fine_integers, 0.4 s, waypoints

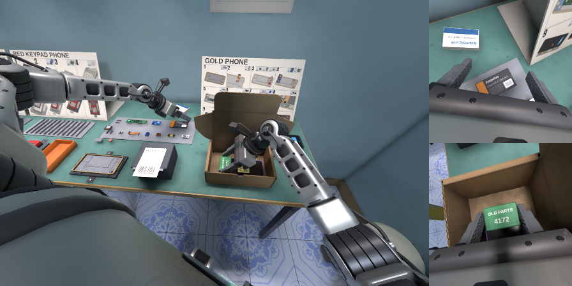R 408 154 33, -23 56 -80, 92 39 0, 63. L 534 446 65, 63 -18 -76, -25 -97 1, 103. Base. Head 28 48. Camera 110 38 484, 59 32 -74, 48 -88 0
40776,15441,3302,-14205,-21325,-4757,6274,53386,44569,6457,28318,-3592,10458,10342,0,0,0,4960,8294

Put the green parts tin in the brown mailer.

40778,15440,3212,-14213,-21345,-4762,5375,61595,52220,4815,29066,-619,11387,10342,-9,2,-1,4954,8291
